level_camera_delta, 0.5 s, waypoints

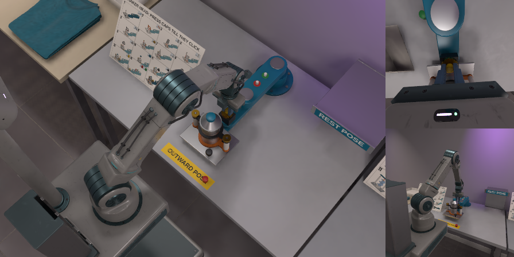R 91 1418 809, 0 100 0, 74 0 -67, 17. Base. Camera 1555, -2 89 46, 100 3 0

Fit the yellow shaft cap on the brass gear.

R501500499500500500513 B500500500
